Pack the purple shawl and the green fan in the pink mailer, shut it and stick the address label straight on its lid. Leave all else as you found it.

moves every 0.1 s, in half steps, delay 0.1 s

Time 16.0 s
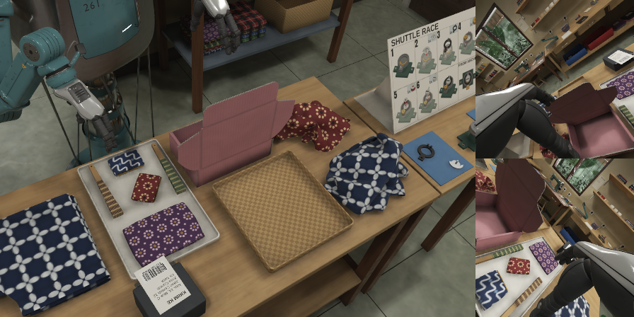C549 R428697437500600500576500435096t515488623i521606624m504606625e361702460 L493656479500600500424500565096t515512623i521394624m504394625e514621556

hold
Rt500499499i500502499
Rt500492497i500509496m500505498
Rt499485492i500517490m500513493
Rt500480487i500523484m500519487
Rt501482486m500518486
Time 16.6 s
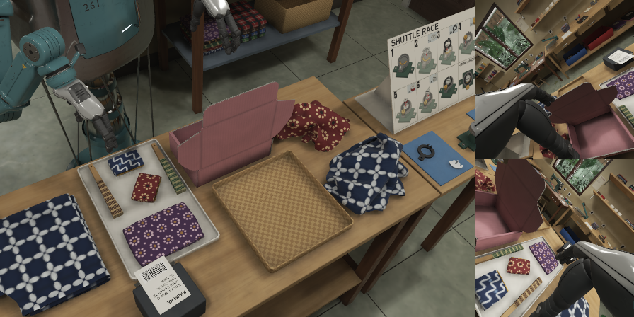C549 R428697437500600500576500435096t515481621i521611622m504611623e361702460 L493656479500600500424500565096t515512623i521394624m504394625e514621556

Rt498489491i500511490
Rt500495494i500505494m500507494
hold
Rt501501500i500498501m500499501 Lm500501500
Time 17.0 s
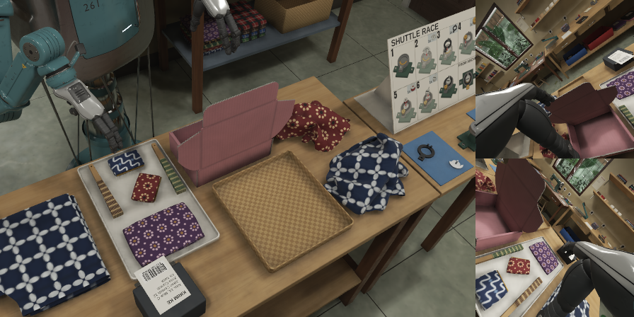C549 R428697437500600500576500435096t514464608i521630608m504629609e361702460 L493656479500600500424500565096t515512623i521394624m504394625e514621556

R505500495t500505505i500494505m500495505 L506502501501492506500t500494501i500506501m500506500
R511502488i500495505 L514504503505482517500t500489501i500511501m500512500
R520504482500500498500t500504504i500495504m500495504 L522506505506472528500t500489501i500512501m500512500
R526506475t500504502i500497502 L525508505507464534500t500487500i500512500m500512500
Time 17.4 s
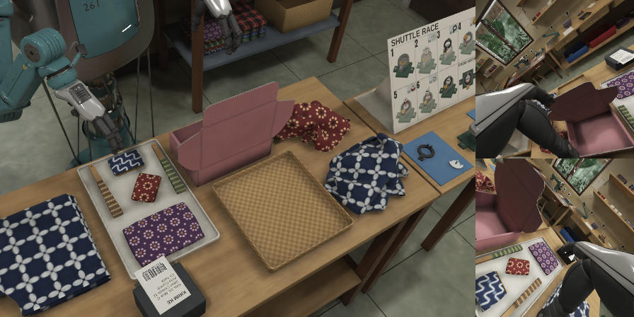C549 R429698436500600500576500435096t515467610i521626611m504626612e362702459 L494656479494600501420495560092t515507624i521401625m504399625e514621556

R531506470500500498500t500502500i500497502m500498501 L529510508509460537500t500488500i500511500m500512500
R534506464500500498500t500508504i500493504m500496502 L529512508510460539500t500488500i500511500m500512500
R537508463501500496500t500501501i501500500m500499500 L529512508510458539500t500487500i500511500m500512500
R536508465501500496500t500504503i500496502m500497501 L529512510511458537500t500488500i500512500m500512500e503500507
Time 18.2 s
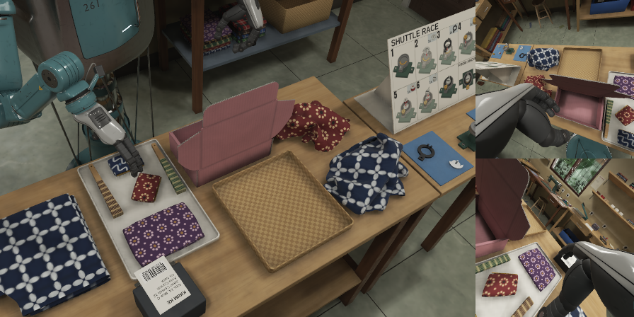C549 R443701422503600502576499435096t515472613i521621614m504622615e371699454 L504660482442581494418442505037t515480624i521428626m504428625e515626557

R537508463t500498499i500503498m500502499 L526512512509458537500t500498499i500504499
R536506465501500496500i500506497 L526512512509460537500t500491498i500507498m500504499
R536506465 L526514512508460539500t500499500i500499500m500501500
R536508465 L524514511510460539500i500497501
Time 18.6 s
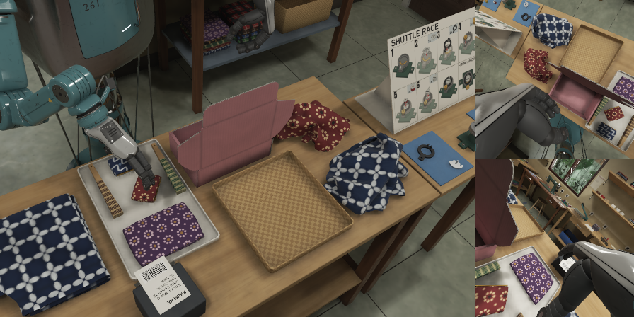C549 R451702414505600503576498435096t515474615i521620615m504621615e377697451 L509662484426563478440423479030t515476624i521432625m504430625e516630559

R536508465499502496500 L524512511510460539500i500496501
R537508463 L522514513509460537500m500499500
R537506463501500496500 L521514515509460537500t500501500
R536506465 L522514513508460539500
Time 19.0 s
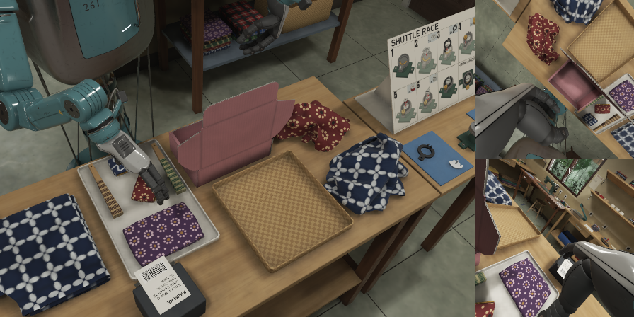C549 R459704406507600503576497435096t515471613i521622614m504623614e382694448 L514664486420543458474412460031t515476624i521430625m504430625e517636562

R534508464500500498500 L522512513508460539500
R534508464501500496500 L522512513510460539500
R533506468 L520512512510460539500
R529504471 L518512512509460537500
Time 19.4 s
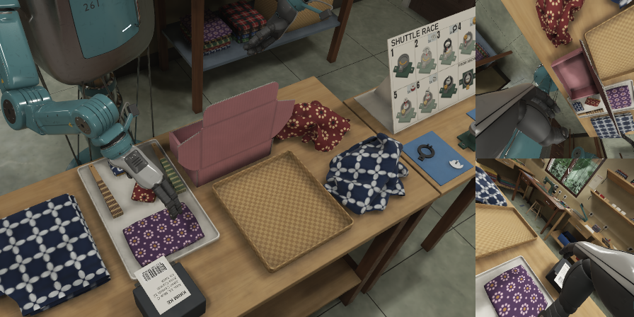C549 R467705398509599505576496435096t515471613i521622614m504623614e389689446 L519666488427524436514413452032t515477624i521430625m504430625e518642567

R521504478498502498500 L516510512507464532500e504520538
R515504485 L512508509507472526500
R510502490500500498500 L507506506505482517500
L504502501
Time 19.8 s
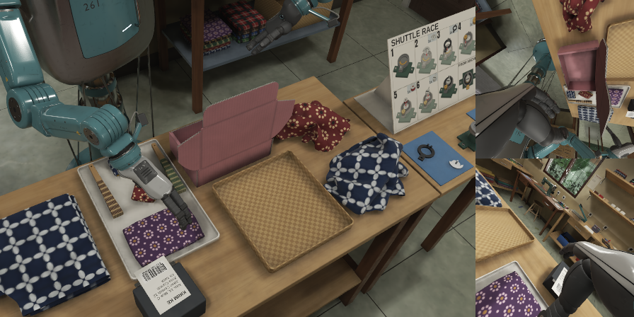C549 R472706393510599504575495434096t515471613i521622614m504623614e393686444 L523668490441512420546424455032t515477624i521430625m504430625e519647574

hold
hold
hold
B501504497
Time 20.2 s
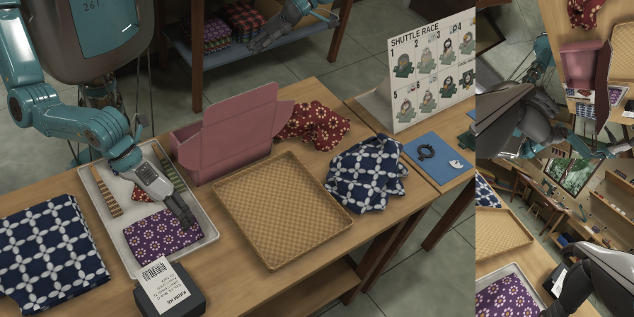C549 R473706393511599505575495435096t515471613i521622614m504623614e393685444 L524668490444511418550425456032t515477624i521430625m504430625e519647575

B503514488
B507528476
R503500503 B510541466
B513550458
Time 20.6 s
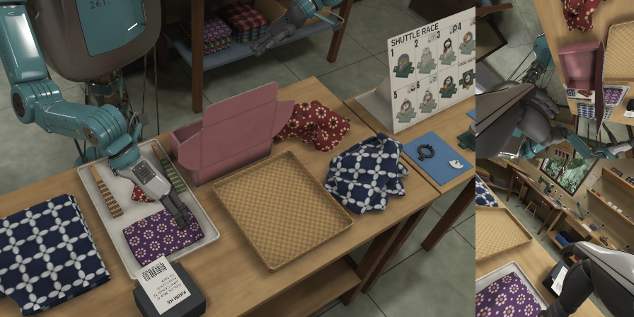C549 R471706394511599504572495431096t515471613i521622614m504623614e395685448 L527668488440511421547425453032t515477624i521430625m504430625e525647574

B515555453
B515557452
B515556453
B513550457
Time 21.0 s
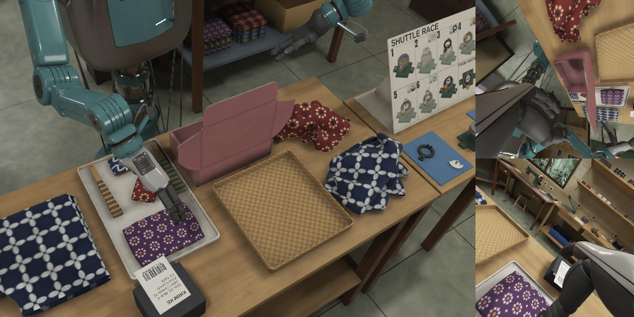C549 R471707399512599502561495421096t515471613i521622614m504623614e401686462 L539668484429511431540425447032t515477624i521430625m504430625e548647569

B511541465
B508529475
B504516486
hold
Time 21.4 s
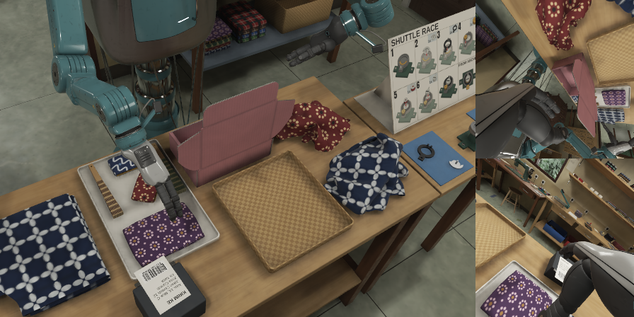C549 R470706402512599501553495416096t515471613i521622614m504623614e408686473 L547668480422511438535425443032t515477624i521430625m504430625e566647563

hold
hold
hold
hold
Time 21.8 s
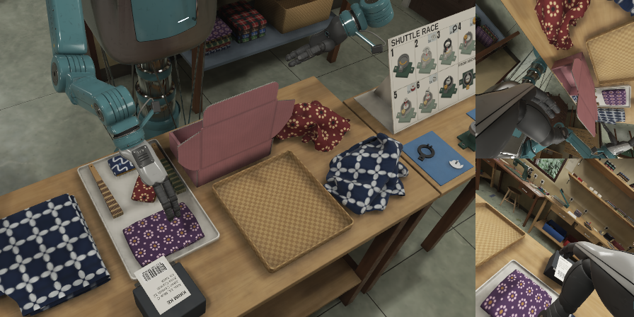C549 R470707401512599501553495416096t515471613i521622614m504623614e409685474 L546668480422511438535425443032t515477624i521430625m504430625e566647562

hold
hold
hold
hold
R500504500 L500504500e498512498
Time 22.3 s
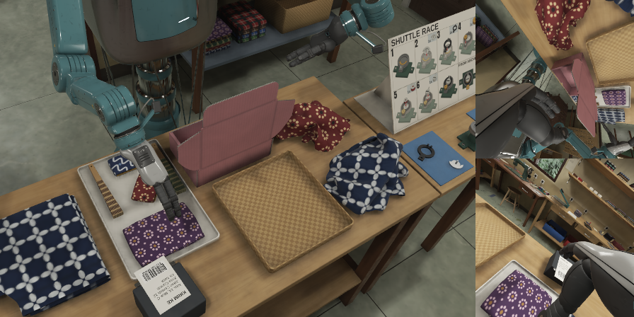C549 R470706402512599501553495416096t515471613i521622614m504623614e409685474 L547668480422511438535425443032t515477624i521430625m504430625e567647562

R500520500e498518498 L500518500e495542493
R500538500e497536495 L500536498e494570491
R500546498e497548495 L500546498e494580491
R500542498e497548493 L500544498e496576491
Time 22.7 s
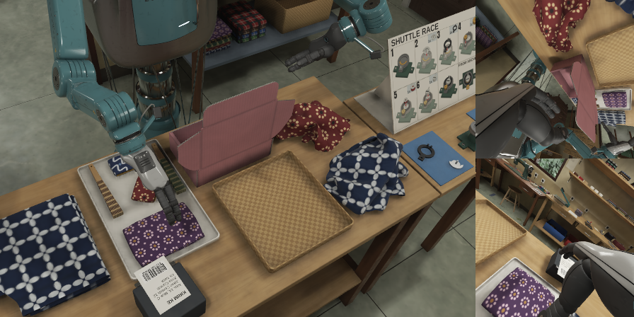C549 R470712402512599501553495416096t515471613i521622614m504623614e408689473 L547674480422511438535425443032t515477624i521430625m504430625e566656561

R500530500e497542493 L500532500e496566491
R500514502e497524493 L498514502e494544491
Le495518495
R500496500 L500498502
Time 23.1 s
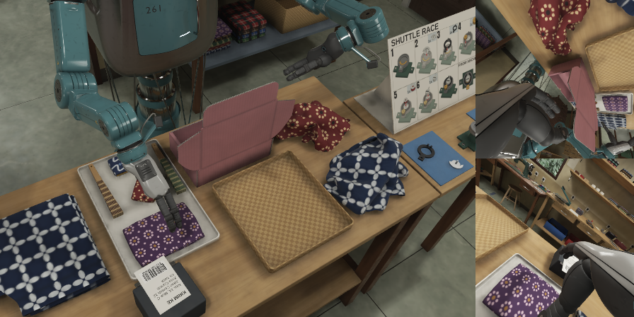C549 R470718401512599501553495415096t515471613i521622614m504623614e408698472 L547679480422511438535425443032t515477624i521430625m504430625e565669559

hold
hold
R498526500
R497552497
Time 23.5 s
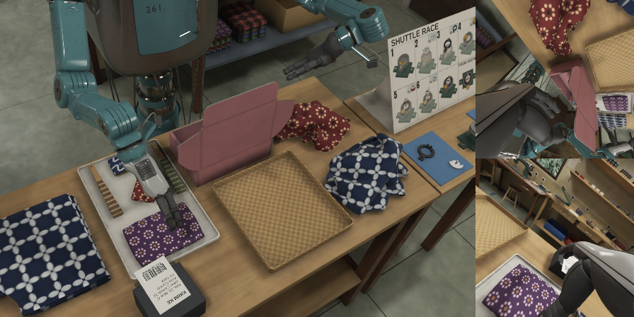C549 R470718401512599501553495416096t515471613i521622614m504623614e408698472 L547679480422511438535425443032t515477624i521430625m504430625e564670559

R497572497
R497576497
R497572497
R497562497
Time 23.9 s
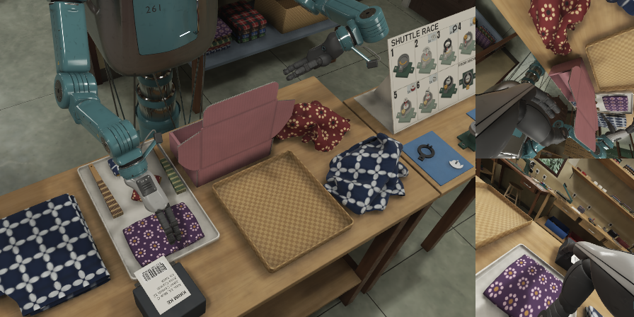C549 R469733401512599502553495416096t515471613i521622614m504623614e407701475 L547679480422511438535425443032t515477624i521430625m504430625e564670559

R498554500
R500548500
R502542500
R500536500
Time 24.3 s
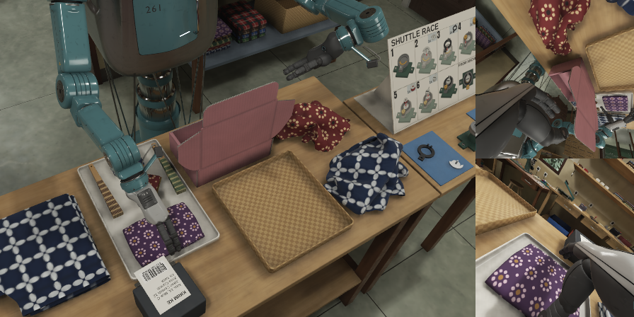C549 R469744401512599501553495416096t515471613i521622614m504623614e407703477 L547679480422511438535425443032t515477624i521430625m504430625e564670559

R500522500
hold
hold
Rt500503502i500497502m500498502
Rt500505503i500495504m500496504
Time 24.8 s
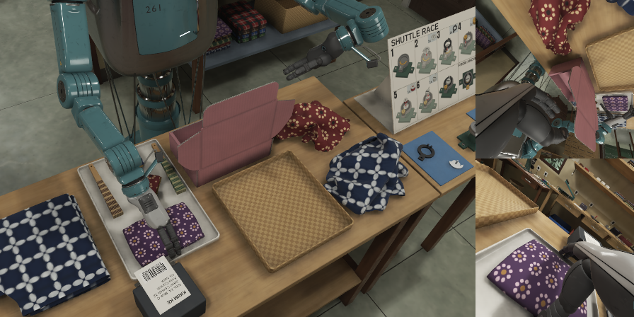C549 R469748401512599501553495416096t515471613i521622614m504622615e407703478 L547679480422511438535425443032t515477624i521430625m504430625e564670559

hold
Ri500495504m500495504
Ri500494504m500494504
Rt500496497i500499500m500494503
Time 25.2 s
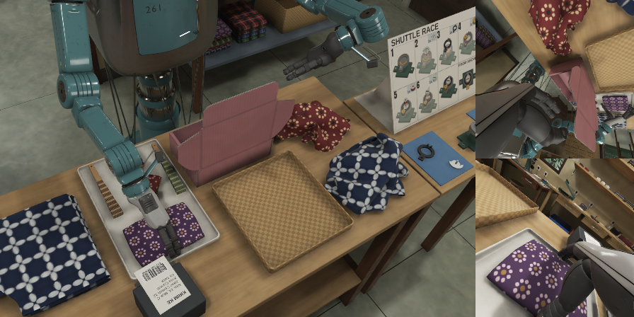C549 R469748401512599501553495416096t515476616i521618618m504618619e407703478 L547679480422511438535425443032t515477624i521430625m504430625e564670559

Rt500499499i500496502m500499500
Rt500504501i500495502m500500499
Rt500508504i500492503m500498500
Rm500497501
Rt500507503i500490504m500495502
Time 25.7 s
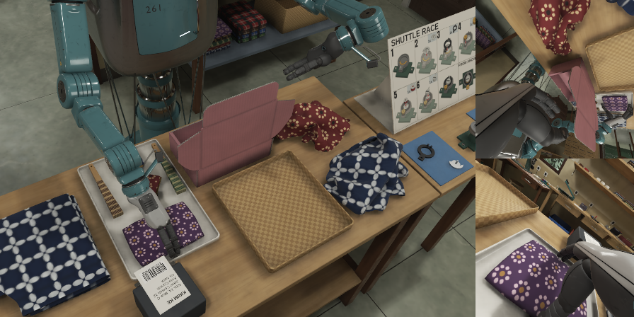C549 R469747401512599501553495416096t515477616i521615619m504615620e407703478 L547679480422511438535425443032t515477624i521430625m504430625e564670559

hold
hold
hold
Rm500497501
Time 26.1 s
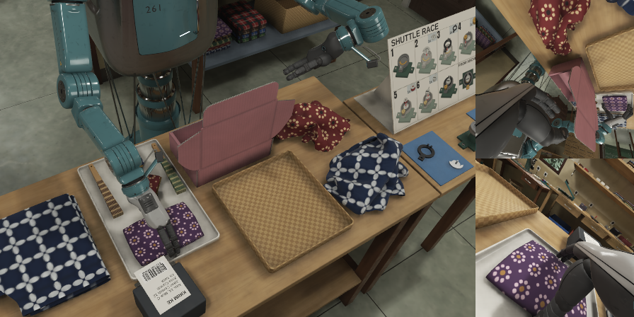C549 R469747401512599501553494416096t515480618i522613620m504613621e407703478 L547679480422511438535425443032t515477624i521430625m504430625e564670559

R500498500
R500478500
R498452502
R492434510
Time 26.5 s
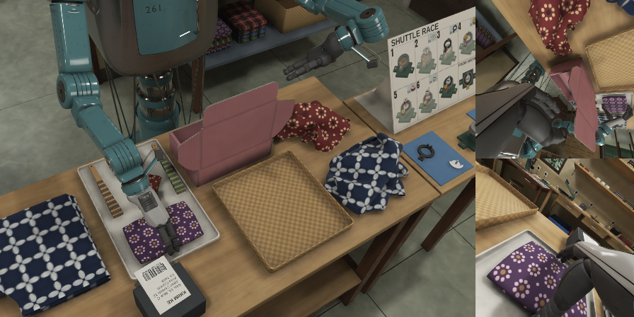C549 R469744401512599501553495416096t515481618i522611621m504612622e407703478 L547679480422511438535425443032t515477624i521430625m504430625e564670559

R484436527i499491503m500496501
R466448554t499504502
R449460575500498500500
R442468590
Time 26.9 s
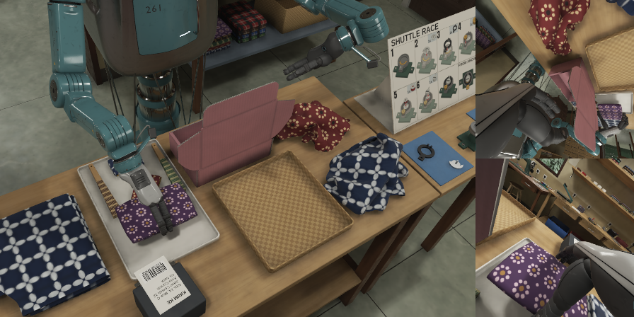C549 R463732409512599501553494416096t515481619i521609622m504610622e401705480 L547679480422511438535425443032t515477624i521430625m504430625e564670559

R442468592
R448468593
R459472596
R496478597
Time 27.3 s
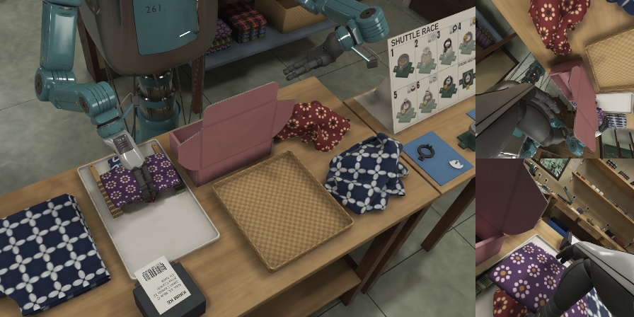C549 R452725429512599500554494416096t515482619i521609622m504610622e387711491 L547679480422511438535425443032t515477624i521430625m504430625e564670559

R536486591
R571496580
R588500568
R595502561
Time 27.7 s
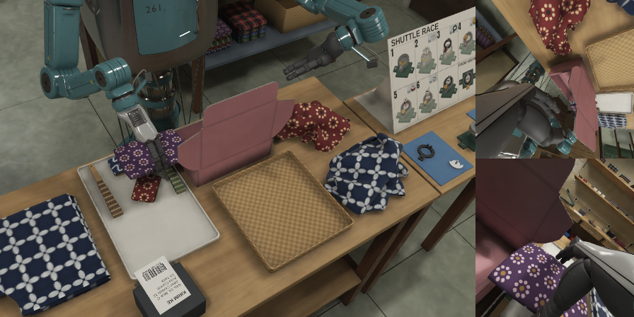C549 R461723447512599501554494416096t515482620i521609622m504609622e388715499 L547679480422511438535425443032t515477624i521430625m504430625e564670559

R596502559e560500494
R597502562e545488471
R595502561e544482458
R593504561e552478458
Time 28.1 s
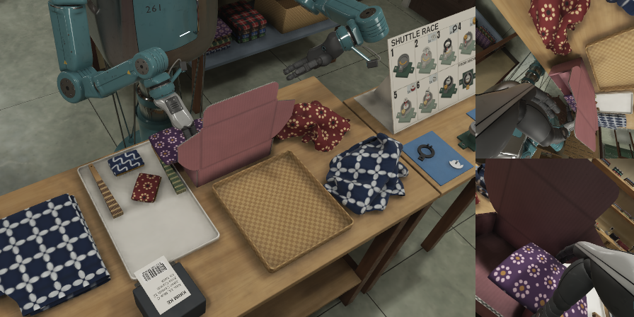C549 R481724460511599501554495416096t515482620i521609622m504609622e401715498 L547679480422511438535425443032t515477624i521430625m504430625e564670559

R592502558e559476463
R576502549e559482484
R556502536
R530500521
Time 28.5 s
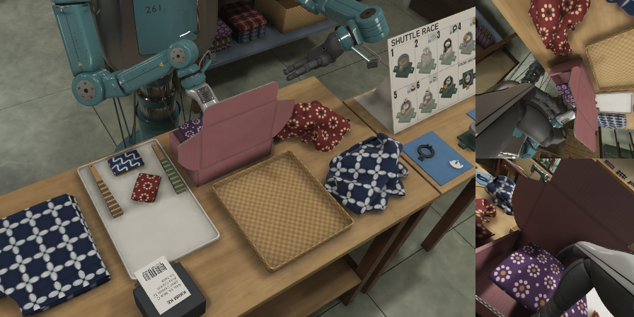C549 R499725472511599501554495416096t515482620i521609622m504609622e413711491 L547679480422511438535425443032t515477624i521430625m504430625e564670559

hold
hold
hold
hold
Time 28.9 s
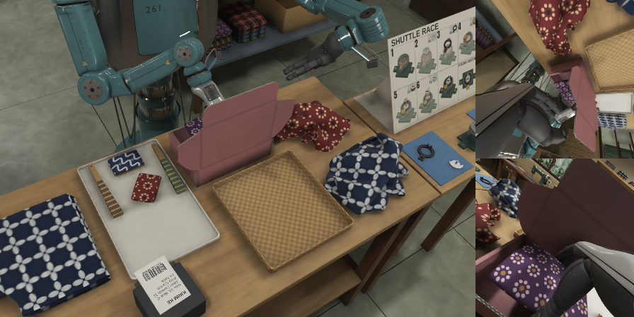C549 R501724473512599501554495416096t515482620i521609622m504609622e417711492 L546679480422511438535425443032t515477624i521430625m504430625e564670559

R503522495495500497500
R506546491489500494500
R504562493491500494500
R503564497
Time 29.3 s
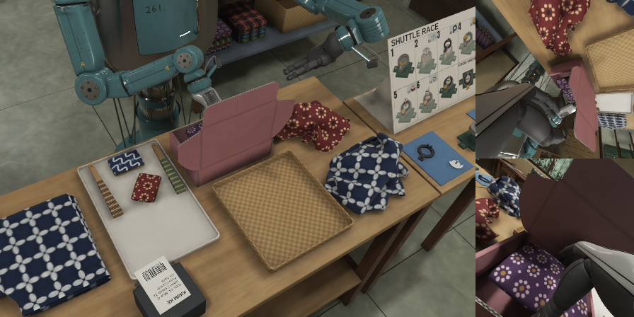C549 R502731472514599496554489416096t515482620i521609622m504609622e414712494 L547679480422511438535425443032t515477624i521430625m504430625e564670559

R500560498
R500552500
R500540500e489502504
R500530502e492502500
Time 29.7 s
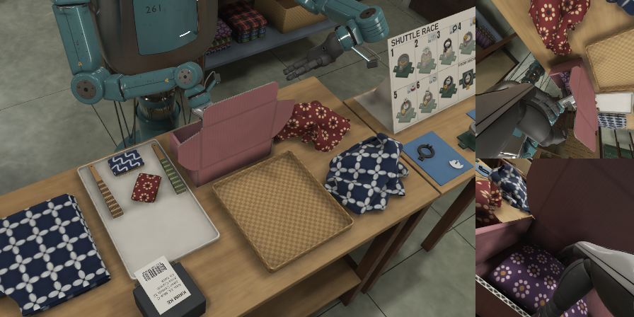C549 R503743472515599496554488416096t515482620i521609622m504609622e410714497 L547679480422511438535425443032t515477624i521430625m504430625e564670559

R500516500
Rt501503500m500497501
Rt501504501i500492503m500496502
hold
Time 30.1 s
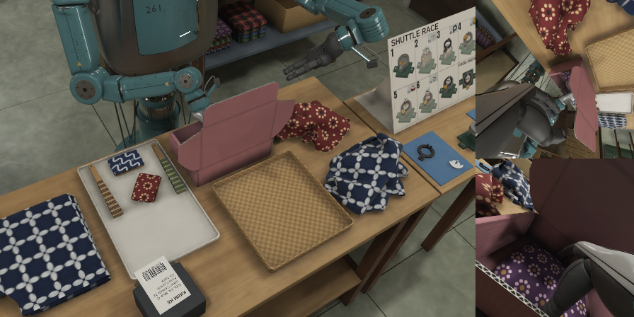C549 R503746472515599496554488416096t515482619i521608622m504609623e409714497 L547679480422511438535425443032t515477624i521430625m504430625e564670559

hold
Rt500503501i500494502m500498501
Rt500501500i500498501m500499500
Rt500499499i500501499m500501499
Rt500498499i500502499m500502499
Rt501498499i500502498m500503498
Rt502498499i500503498m500503498
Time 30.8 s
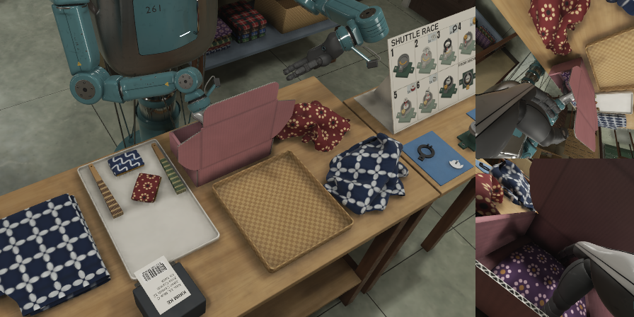C549 R503746472515599496554488416096t516480618i521609622m504609623e409714497 L547679480422511438535425443032t515477624i521430625m504430625e564670559

Rt502495498i500506496m500507496
Rt498495498i500507496m500507496
Rt497497498m500507496
R500500500t498496497i500503498m500507496
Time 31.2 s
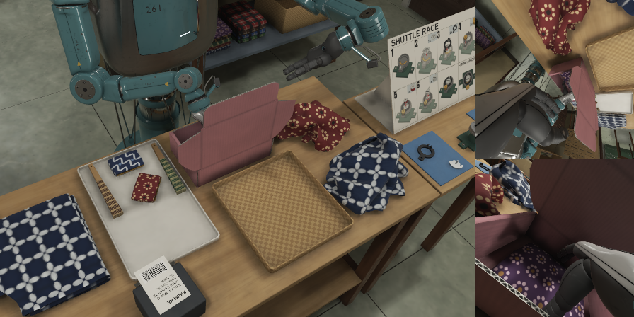C549 R503746472515599496554488416096t517477617i521615618m504613620e409714497 L547679480422511438535425443032t515477624i521430625m504430625e564670559

R500498500498500500500t498496497m500508496
R500488502495500497500t499495497
R500478502493500494500t500494496i500501500m500508497
R498474502491500494500t501495497i500501499m500505498
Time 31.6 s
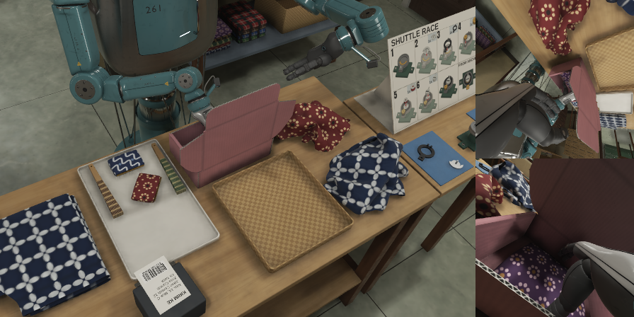C549 R503745472516599494553486417096t514478617i521618616m504617618e409715497 L547679480422511438535425443032t515477624i521430625m504430625e564670559

R498474502491500494500t501501500i500499500m500500501
R498484502t502506503i499496502m500496502
R500496502498500500500t501508504i499495502m500495502
Rt501497500i500501500m501500500
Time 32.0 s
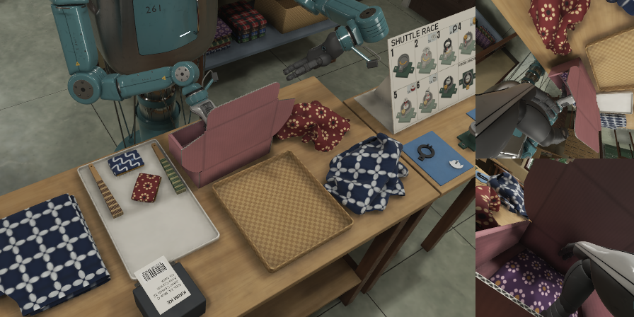C549 R502741472520597489553479417096t515478616i521617617m504619618e408715497 L547679480422511438535425443032t515477624i521430625m504430625e564670559

Rt500495498m500502499
R500496500t500496499i500502500m500499502
R500472500t500506503i500494504m500492505
R498442498t500511506i500489507m500488507
